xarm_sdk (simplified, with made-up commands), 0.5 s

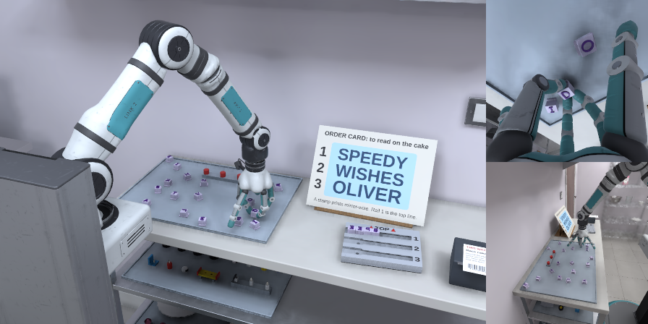R 521 -243 28, 0 0 -100, -2 -100 0, 19, tips 0 -16 146, 103 -34 138, 10 15 146, -10 15 146, -107 -35 134. Base. Camera -716 -707 860, 83 34 -45, 37 -93 -2
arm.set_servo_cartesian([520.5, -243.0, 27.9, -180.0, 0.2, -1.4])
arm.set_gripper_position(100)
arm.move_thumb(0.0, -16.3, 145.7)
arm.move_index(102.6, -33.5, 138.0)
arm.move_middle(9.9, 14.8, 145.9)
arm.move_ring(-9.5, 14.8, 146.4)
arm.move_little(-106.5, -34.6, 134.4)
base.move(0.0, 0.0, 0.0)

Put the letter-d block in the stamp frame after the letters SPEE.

arm.set_servo_cartesian([521.5, -334.6, 67.1, -180.1, 0.1, 26.0])
arm.set_gripper_position(22)
arm.move_thumb(0.0, -4.0, 138.4)
arm.move_index(101.1, -32.8, 138.8)
arm.move_middle(4.0, 5.0, 140.1)
arm.move_ring(-2.9, 3.6, 139.4)
arm.move_little(-93.9, -30.7, 142.6)
